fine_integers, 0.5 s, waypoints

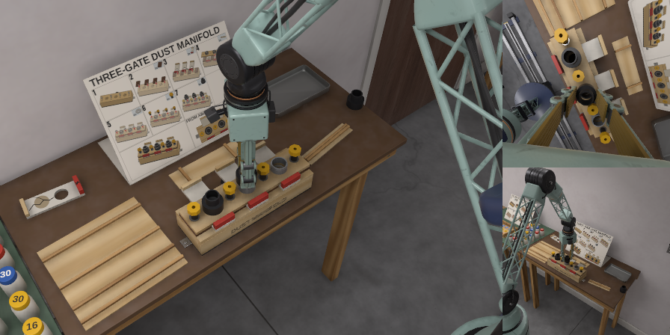R 702 83 148, -1 0 -100, 86 -51 0, 50. Camera 69 573 1117, 50 -40 -77, -61 -79 1
70245,8346,14815,27319,15486,-122,5047

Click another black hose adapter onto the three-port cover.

70163,8299,14315,27311,15469,-19,4124
